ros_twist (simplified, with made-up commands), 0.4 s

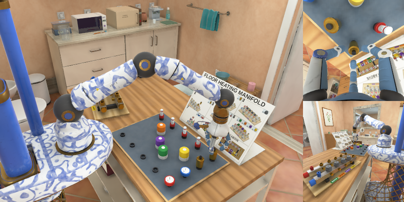R 567 -311 86, 1 1 -100, 91 42 1, 46, tips 0 -31 146, 27 15 147, -27 15 147. Base. Camera -97 -818 801, 47 71 -52, 84 -54 1

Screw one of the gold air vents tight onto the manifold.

twist: {linear: {x: 0.002, y: 0.000, z: -0.063}, angular: {x: 0.00, y: 0.00, z: 0.00}}
gripper: {position: 0.046}
thumb: {thumb_x: 0.000, thumb_y: 0.000, thumb_z: 0.000}
index: {index_x: 0.000, index_y: 0.000, index_z: 0.000}
middle: {middle_x: 0.000, middle_y: 0.000, middle_z: 0.000}
cmd_vel: {linear: {x: 0.000, y: 0.000}, angular: {z: 0.000}}
